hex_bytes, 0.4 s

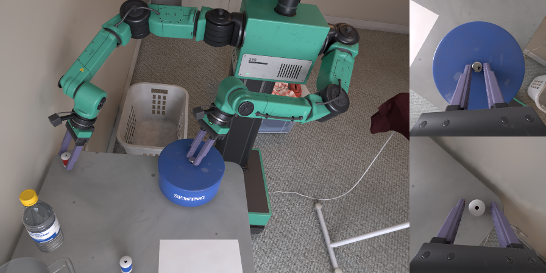R -328 779 608, -38 88 -28, -60 0 80, 50. L 57 697 587, -36 89 -28, -62 0 79, 23. Camera 1544, 9 71 69, 99 -13 0

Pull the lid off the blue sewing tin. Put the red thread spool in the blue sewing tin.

7FF7FD7F88007F9800FC1800800800800800800FFF
